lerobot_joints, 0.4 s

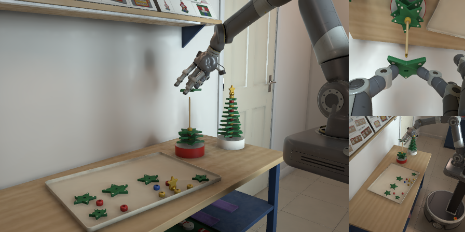R joints 10 19 6 96 4 39 -126, 745 -5 351, 55 13 -83, -23 97 0, 33, tips 0 -27 176, 30 94 176, 0 29 178, -30 94 176. Torso joints 730. Base. Camera -318 916 482, 78 -59 -20, -60 -80 -1
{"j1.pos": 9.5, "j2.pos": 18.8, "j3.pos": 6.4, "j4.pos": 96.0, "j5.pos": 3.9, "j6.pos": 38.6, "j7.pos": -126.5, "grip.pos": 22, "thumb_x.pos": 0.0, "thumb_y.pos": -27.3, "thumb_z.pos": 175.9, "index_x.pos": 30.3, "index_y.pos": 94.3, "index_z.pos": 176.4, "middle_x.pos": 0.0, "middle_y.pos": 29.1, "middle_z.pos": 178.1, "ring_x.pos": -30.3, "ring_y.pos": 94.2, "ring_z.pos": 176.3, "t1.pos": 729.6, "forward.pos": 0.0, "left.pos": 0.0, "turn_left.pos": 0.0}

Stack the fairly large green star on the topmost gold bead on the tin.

{"j1.pos": 10.1, "j2.pos": 19.8, "j3.pos": 7.0, "j4.pos": 97.6, "j5.pos": 5.3, "j6.pos": 35.5, "j7.pos": -126.7, "grip.pos": 12, "thumb_x.pos": 0.0, "thumb_y.pos": -17.3, "thumb_z.pos": 172.8, "index_x.pos": 30.3, "index_y.pos": 94.4, "index_z.pos": 176.3, "middle_x.pos": 0.0, "middle_y.pos": 13.1, "middle_z.pos": 173.1, "ring_x.pos": -30.3, "ring_y.pos": 93.8, "ring_z.pos": 177.1, "t1.pos": 729.6, "forward.pos": -0.2, "left.pos": 0.0, "turn_left.pos": 0.0}
